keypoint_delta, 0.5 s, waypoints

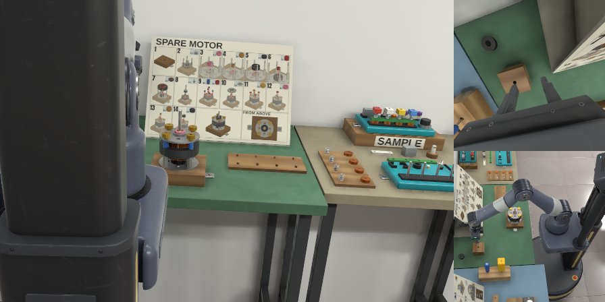R -271 386 1260, 1 100 0, 100 -1 1, 49. Base. Camera 491, 3 38 92, 100 -7 0

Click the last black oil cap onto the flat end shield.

R424553602498500501498501501 B500500500
